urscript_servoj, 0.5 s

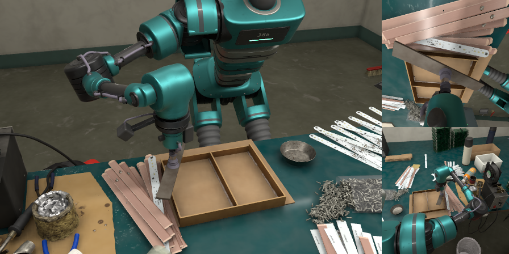R joints 91 64 -45 99 -102 107 -85, 438 -303 75, 0 0 -100, -93 -38 0, 0. Torso joints 296. Camera 1026 -397 566, -81 18 -56, 22 98 0
servoj([1.5843, 1.1173, -0.7857, 1.7212, -1.7788, 1.8625, -1.4825])
rq_move(255)
set_torso([0.296])

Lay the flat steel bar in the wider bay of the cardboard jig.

servoj([1.6166, 1.0135, -0.9101, 1.7446, -1.8152, 1.8027, -1.2930])
